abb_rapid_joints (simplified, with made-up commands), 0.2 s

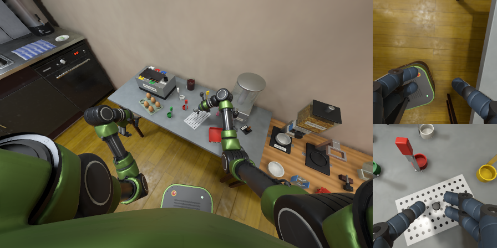R joints -9 26 82 50 -98 62, 667 -10 119, 43 31 -85, 59 -81 0, 25, tips 0 -22 146, 12 20 146, -12 20 146. L joints 30 1 139 32 -109 143, 406 354 200, 2 5 -100, 91 -42 0, 46, tips 0 32 145, 12 -31 146, -12 -31 146. Torso joints 617. Base. Camera 102 9 808, 52 7 -85, 12 -99 0
T_ROB_R: MoveAbsJ [-8.9,26.3,81.7,49.9,-97.8,62.3], v10, fine, tool0;
T_ROB_R: g_MoveTo 25.1;
T_ROB_R: Set_thumb [0.0,-21.7,145.6];
T_ROB_R: Set_index [11.5,20.5,146.2];
T_ROB_R: Set_middle [-11.5,20.5,146.2];
T_ROB_L: MoveAbsJ [30.5,1.4,138.9,32.1,-109.2,142.9], v10, fine, tool0;
T_ROB_L: g_MoveTo 46.3;
T_ROB_L: Set_thumb [0.0,32.3,145.2];
T_ROB_L: Set_index [11.5,-31.1,146.3];
T_ROB_L: Set_middle [-11.5,-31.1,146.3];
Set_torso [616.6];
Set_base [0.0,0.0,0.0];

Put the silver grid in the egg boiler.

T_ROB_R: MoveAbsJ [-7.3,30.9,69.8,51.1,-104.8,46.2], v300, fine, tool0;
T_ROB_R: g_MoveTo 25.6;
T_ROB_R: Set_thumb [0.0,-21.9,145.6];
T_ROB_R: Set_index [11.5,20.8,146.3];
T_ROB_R: Set_middle [-11.5,20.8,146.3];
T_ROB_L: g_MoveTo 46.9;
T_ROB_L: Set_thumb [0.0,32.5,145.3];
T_ROB_L: Set_index [11.5,-30.7,146.2];
T_ROB_L: Set_middle [-11.5,-30.7,146.2];
